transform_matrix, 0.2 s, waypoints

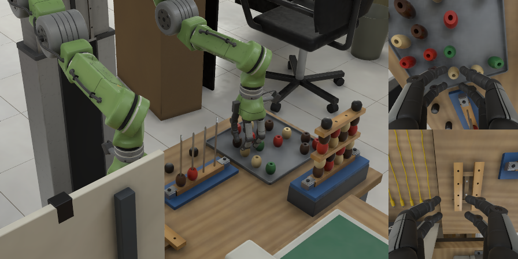R 554 -271 127, 0 0 -100, -1 100 0, 46, tips 18 -31 146, 18 31 147, -18 31 147, -18 -31 147. L 468 185 53, 0 0 -100, 94 -33 0, 22, tips 19 19 147, 18 -19 147, -18 -19 146, -18 19 146. Base. Camera 1361 -853 1019, -60 57 -57, 67 74 3
right matrix: -1.000 -0.010 -0.001 0.554 -0.010 1.000 0.004 -0.271 0.001 0.004 -1.000 0.127; gripper: 0.046; thumb: 0.018 -0.031 0.146; index: 0.018 0.031 0.147; middle: -0.018 0.031 0.147; ring: -0.018 -0.031 0.147
left matrix: 0.333 0.943 -0.002 0.468 0.943 -0.333 0.000 0.185 -0.001 -0.002 -1.000 0.053; gripper: 0.022; thumb: 0.019 0.019 0.147; index: 0.018 -0.019 0.147; middle: -0.018 -0.019 0.146; ring: -0.018 0.019 0.146
base: 0.000 0.000 0.000

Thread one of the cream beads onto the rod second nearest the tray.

right matrix: -1.000 -0.010 -0.001 0.554 -0.010 1.000 0.004 -0.272 0.001 0.004 -1.000 0.127
left matrix: 0.333 0.943 -0.002 0.468 0.943 -0.333 0.000 0.184 -0.001 -0.002 -1.000 0.038; gripper: 0.013; thumb: 0.019 0.014 0.147; index: 0.018 -0.014 0.147; middle: -0.018 -0.014 0.146; ring: -0.018 0.015 0.146
